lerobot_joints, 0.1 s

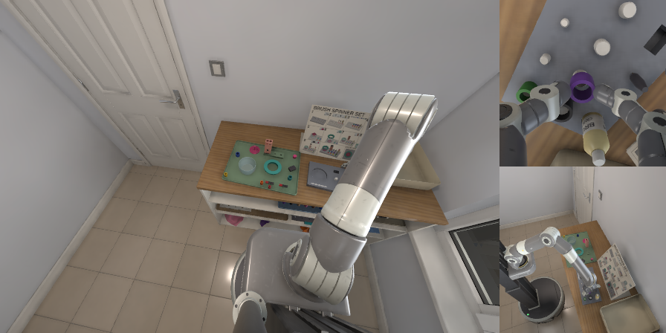R joints 21 50 -24 93 18 50 -94, 536 -361 931, 4 2 -100, 93 35 5, 23, tips 0 -25 176, 30 94 176, 0 22 178, -30 95 176. Torso joints 866. Base. Camera 11 165 1724, 56 7 -83, 13 -99 0
{"j1.pos": 21.2, "j2.pos": 50.0, "j3.pos": -23.6, "j4.pos": 93.0, "j5.pos": 17.8, "j6.pos": 49.5, "j7.pos": -94.0, "grip.pos": 15, "thumb_x.pos": 0.0, "thumb_y.pos": -24.8, "thumb_z.pos": 175.7, "index_x.pos": 30.3, "index_y.pos": 94.1, "index_z.pos": 175.9, "middle_x.pos": 0.0, "middle_y.pos": 21.8, "middle_z.pos": 177.7, "ring_x.pos": -30.3, "ring_y.pos": 95.0, "ring_z.pos": 176.3, "t1.pos": 866.4, "forward.pos": 0.0, "left.pos": 0.0, "turn_left.pos": 0.0}

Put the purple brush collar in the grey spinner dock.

{"j1.pos": 20.8, "j2.pos": 50.3, "j3.pos": -23.9, "j4.pos": 93.1, "j5.pos": 17.7, "j6.pos": 49.2, "j7.pos": -93.6, "grip.pos": 6, "thumb_x.pos": 0.0, "thumb_y.pos": -15.9, "thumb_z.pos": 172.6, "index_x.pos": 30.3, "index_y.pos": 94.1, "index_z.pos": 175.8, "middle_x.pos": 0.0, "middle_y.pos": 6.9, "middle_z.pos": 172.7, "ring_x.pos": -30.3, "ring_y.pos": 94.6, "ring_z.pos": 176.5, "t1.pos": 866.4, "forward.pos": 0.1, "left.pos": 0.0, "turn_left.pos": 0.0}
